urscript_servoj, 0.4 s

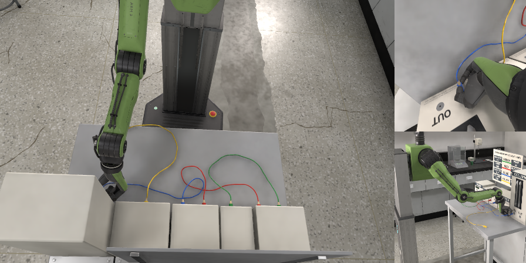R joints 32 2 60 -63 -125, 674 -236 48, 68 -53 -51, -8 63 -77, 2, tips 18 34 107, 18 57 109, 7 45 63, -10 42 56. Torso joints 808. Base. Camera 898 11 1008, -47 4 -88, -7 99 9
servoj([0.5635, 0.0419, 1.0517, -1.0975, -2.1757])
rq_move(249)
set_thumb([0.018, 0.034, 0.107])
set_index([0.018, 0.057, 0.109])
set_middle([0.007, 0.045, 0.063])
set_ring([-0.010, 0.042, 0.056])
set_torso([0.808])
set_base([0.000, 0.000, 0.0000])

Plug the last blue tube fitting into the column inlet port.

servoj([0.6092, 0.0405, 0.9649, -1.0616, -2.1661])
rq_move(255)
set_thumb([0.019, 0.049, 0.098])
set_index([0.022, 0.042, 0.099])
set_ring([-0.010, 0.043, 0.056])
set_base([0.000, 0.000, -0.0005])
